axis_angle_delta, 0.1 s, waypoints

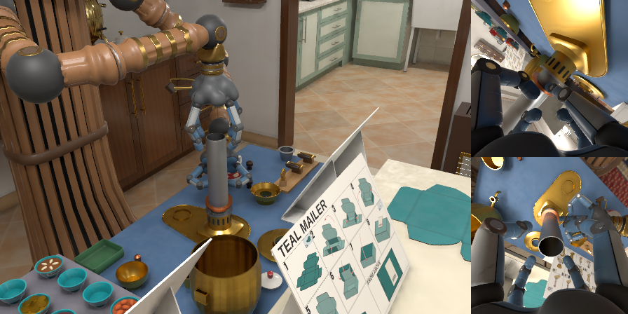R 633 -13 1012, 0 0 -100, 18 98 1, 98, tips 0 -59 179, 59 0 179, 0 59 179, -59 0 179. L 606 29 807, 53 -78 -34, -19 28 -94, 15, tips 0 0 179, 34 0 132, 0 -34 132, -34 0 132. Base. Camera 1297 -897 1504, -50 74 -45, 83 55 -2

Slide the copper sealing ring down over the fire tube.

right position: 0.4 -1.3 2.0; rotation: -0.08 0.07 -0.99 5.5; gripper: 11.9; thumb: 0.0 -1.3 0.0; index: 1.3 0.0 0.0; middle: 0.0 1.3 0.0; ring: -1.3 0.0 0.0
left position: -0.2 0.4 -1.2; rotation: 0.74 0.66 0.08 0.5; gripper: 1.5; thumb: 0.0 0.0 0.0; index: 0.0 0.0 0.0; middle: 0.0 -0.1 0.0; ring: 0.0 0.0 0.0
base: 0.0 0.0 0.0
